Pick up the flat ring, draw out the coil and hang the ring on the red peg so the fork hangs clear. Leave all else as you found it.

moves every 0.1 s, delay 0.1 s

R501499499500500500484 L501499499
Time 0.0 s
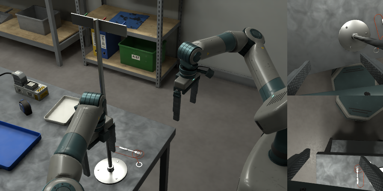C537 R540713513500600500444500417128e609660561 L459724453500600500556500583128e452667368

R498501497499501500500
R493504494498504500482
R483510488496508500500
R472517481494513499484
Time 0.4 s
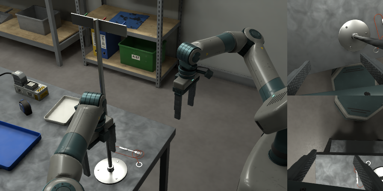C537 R538715512500600498441498419096e607660560 L459724453500600500556500583128e452667368

R459525473491519498500
R450531467489524497483e450514491
R444537462487527496500e447517489
R442539461487528495487
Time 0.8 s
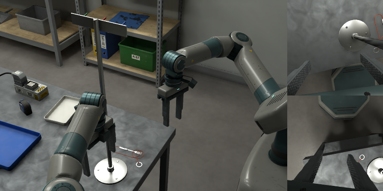C537 R525723503502599488425493434063e596663559 L459724453500600500556500583128e452667368

R444541461487528495500
R446543463487528494500
R453545467487527493500
R459546472487526492500e466536488
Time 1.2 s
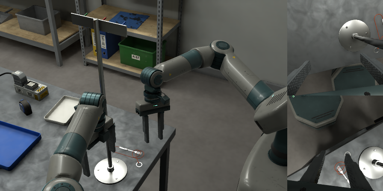C537 R504739489503595470406493466050e575674553 L459724453500600500556500583128e452667368

R468544479489523492500e476533491
R477541485491519493500
R485532490494514495500
R491523494496508498500
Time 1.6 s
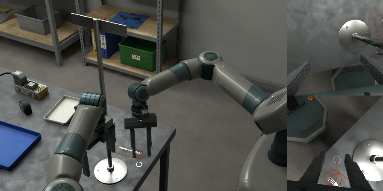C537 R494753483504591459401500490050e567684550 L459724453500600500556500583128e452667368

R495513497
hold
hold
hold
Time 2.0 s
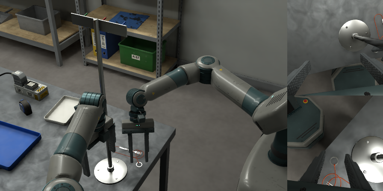C537 R493757482503590457400500493050e566687550 L459724452500600500556500583128e452667368

hold
hold
hold
R502498499
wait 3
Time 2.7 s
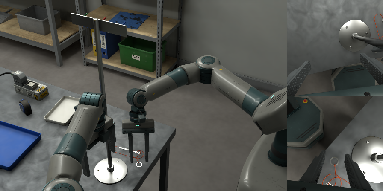C537 R493756482503590457400500493050e567686550 L459724452500600500556500583128e452667368

R501499500500500500488
R501501500
R501503500
R501505500
R500506500
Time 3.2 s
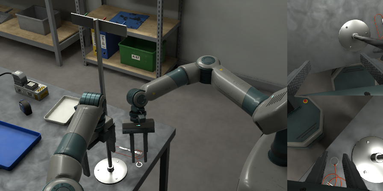C537 R493757482503590457400500493038e567687550 L459724452500600500556500583128e452667368

R500506501
R500507501
R500507501
R501507500
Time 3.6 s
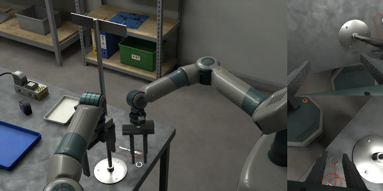C537 R493759483503590457400500493038e567689550 L459724452500600500556500583128e452667368

R501506500
R501506500
R500506500
R500507500
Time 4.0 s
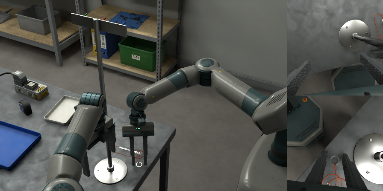C537 R493762483503590457400500493038e566690550 L459724452500600500556500583128e452667368

R500507500
R501506500
R501506500
R501499500
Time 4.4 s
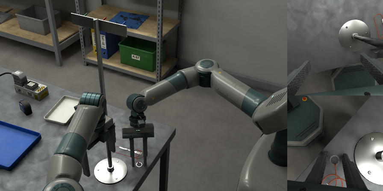C537 R493764483503590457400500493038e566691550 L459724452500600500556500583128e452667368

hold
hold
hold
hold
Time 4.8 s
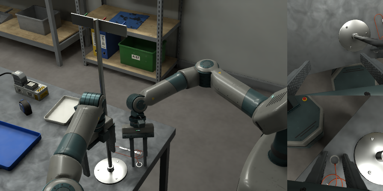C537 R493764483503590457400500493038e566691550 L459725452500600500556500583128e452668368

hold
R501499499500500500483
hold
hold
hold
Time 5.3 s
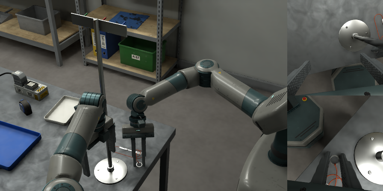C537 R493764483503590457400500493025e566691550 L459724453500600500556500583128e452667368

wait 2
R500493501
R500484502
R499468505498502501500
R498453507495503502500
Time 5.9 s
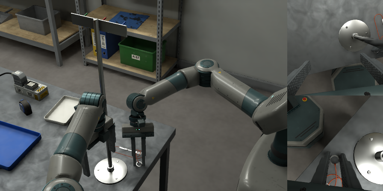C537 R493761483503590457400500493025e567689550 L459724453500600500556500583128e452667368

R497437509490506503500
R496426511485508504500e523485512
R496420512481511505500e528487514
R495418513478512506500e532492515
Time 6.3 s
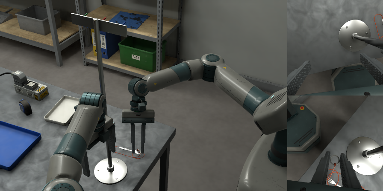C537 R491740487496585447400496501025e575683554 L459724452500600500556500583128e452667368

R494418514476512506500e529497513
R494417517475512506500
R493418518475512506500
R493417520474512505500
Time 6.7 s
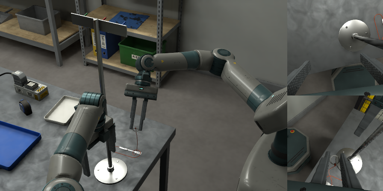C537 R489712492482567428402491516025e585682559 L459724453500600500556500583128e452667368

R493417519474511505500e514502505
R494416518473510505500e511500504
R495414515473510505500
R495414514473510505500
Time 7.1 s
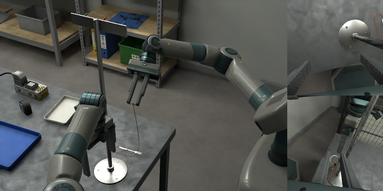C537 R487688498470545416405493530025e589682560 L459725453500600500556500583128e452668368

R496414513473509504500
R495415512473508504500
R496415511472507504500e500500500
R497415509472507505500e499501500
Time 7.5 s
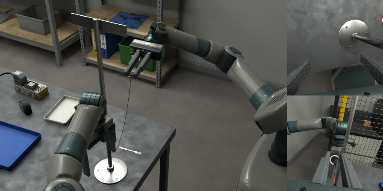C537 R485656503459513410409500542025e591681561 L459724453500600500556500583128e452667368

R499414506472507505500e499501500
R501415503472506505500e496503499
R506418498474505504500
R512424492477503504500
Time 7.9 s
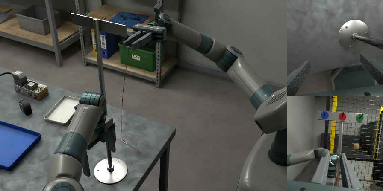C537 R485631506453487413412508546025e592681561 L459724453500600500556500583128e452667368

R523431485483502503500
R530439479489502502500
R527451478494501501500
R518463480
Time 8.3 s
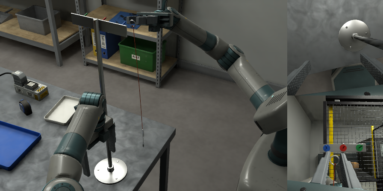C537 R492605501451466420413516547025e595677562 L459724453500600500556500583128e452667368

R499477487
R484487493
R476494496
R476497495e479496492
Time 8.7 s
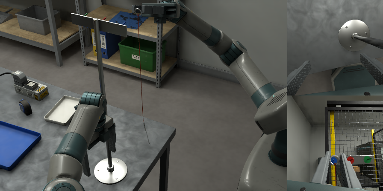C537 R492597497451465420413517546025e591673560 L459724453500600500556500583128e452667368

R480499493e483497493
R483499492
R481499494
R476499496
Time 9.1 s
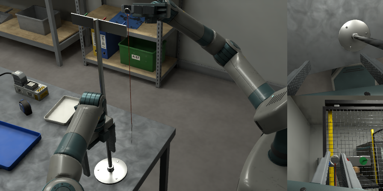C537 R486597496451465420413516546025e586671558 L459724453500600500556500583128e452667368

R472499499
R472500501
R477499502
R485499501
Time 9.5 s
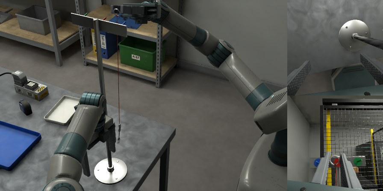C537 R476597496451465420413516546025e577670553 L459724453500600500556500583128e452667368

R492499500
R498499499
hold
hold
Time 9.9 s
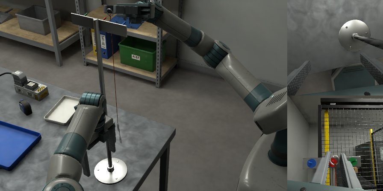C537 R472597496451465420413516546025e575670552 L459724453500600500556500583128e452667368

hold
hold
hold
hold
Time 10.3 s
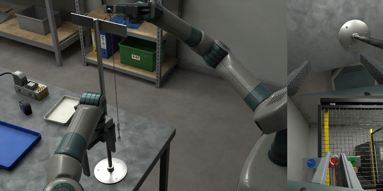C537 R472597496451465420413517546025e575670552 L459724453500600500556500583128e452667368

hold
hold
hold
R500500496
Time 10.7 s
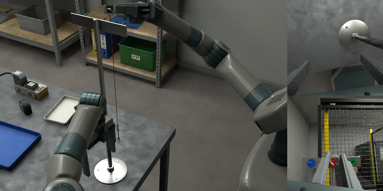C537 R472597496451465420413517546025e575670552 L459724453500600500556500583128e452667368

R499500492
R498501489
R498501488
R498501488
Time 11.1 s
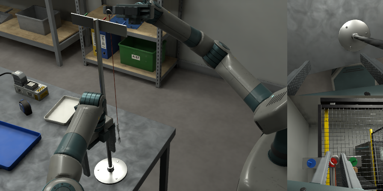C537 R472597494451465420413517546025e574670552 L459724453500600500556500583128e452667368

R497501488
R497501489
R496501489
R496502489
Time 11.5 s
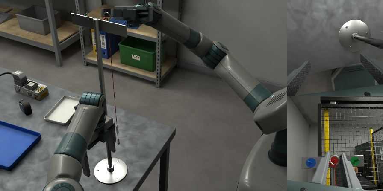C537 R470598490451465420413517546025e573670551 L459724453500600500556500583128e452667368

R497503489
R497504489
R497504490
R496504490
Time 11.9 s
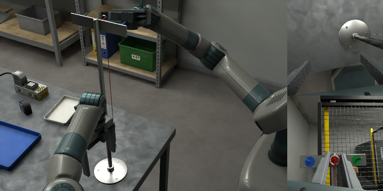C537 R469599487451465420413516546025e571671551 L459724453500600500556500583128e452667368

R496504490
hold
hold
hold
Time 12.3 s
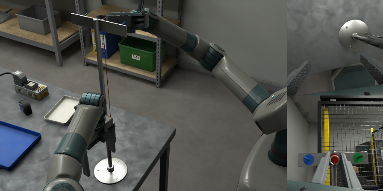C537 R467601484451465420413517546025e570672550 L459724453500600500556500583128e452667368

hold
hold
hold
hold
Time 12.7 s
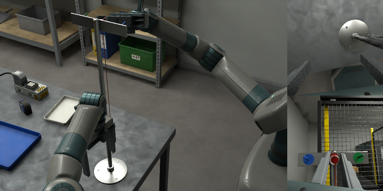C537 R467601484451465420413517546025e570672550 L459724453500600500556500583128e452667368

hold
hold
hold
R501499499500500500521
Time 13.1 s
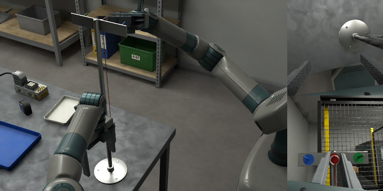C537 R467601484451465420413517546025e570672550 L459724453500600500556500583128e452667368

hold
hold
hold
R502499500500500500514
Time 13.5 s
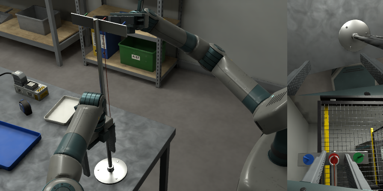C537 R467601484451465420413517546046e570672550 L459724453500600500556500583128e452667368

R504498504
R508497511500500500514
R515496524e513499507
R521496536500500500506e519500510
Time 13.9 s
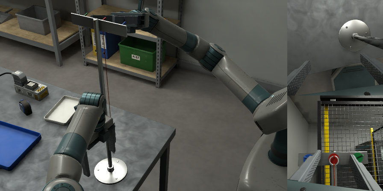C537 R468600486451465420413517546074e572672551 L459724452500600500556500583128e452667368

R527497548e525502513
R529498550e523504512
R525499541e517503509
R517499528e511503505
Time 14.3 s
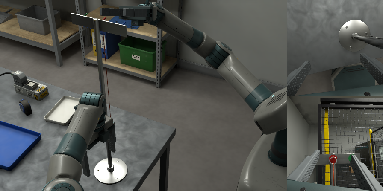C537 R477600502451465421413517547080e581672556 L459724453500600500556500583128e452667368

R509499513e504501502
hold
hold
hold
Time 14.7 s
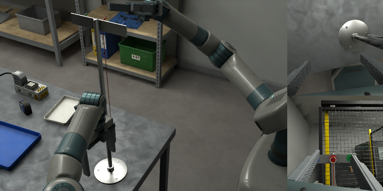C537 R480600507451465421413517546080e582672556 L459724453500600500556500583128e452667368

hold
hold
hold
R500500498
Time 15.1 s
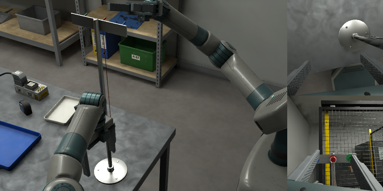C537 R480600507451465420413517546080e582672556 L459724453500600500556500583128e452667368

hold
hold
R501499498
hold
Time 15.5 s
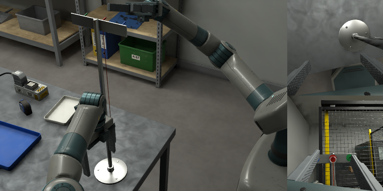C537 R479600507451465420413517546080e582673556 L459724453500600500556500583128e452667368

hold
hold
hold
hold
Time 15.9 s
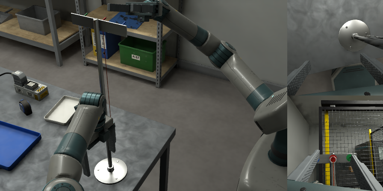C537 R479600507451465420413517546080e582673556 L459724453500600500556500583128e452667368

hold
hold
hold
hold
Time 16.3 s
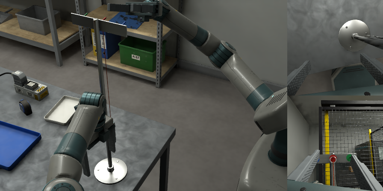C537 R479600507451465420413517546080e582673556 L459724453500600500556500583128e452667368

hold
hold
hold
hold
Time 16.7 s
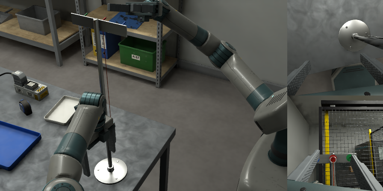C537 R479600507451465420413517546080e582673556 L459724453500600500556500583128e452667368

hold
hold
hold
hold
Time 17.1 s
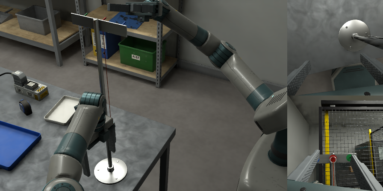C537 R479600507451465420413517546080e582673556 L459724453500600500556500583128e452667368

done
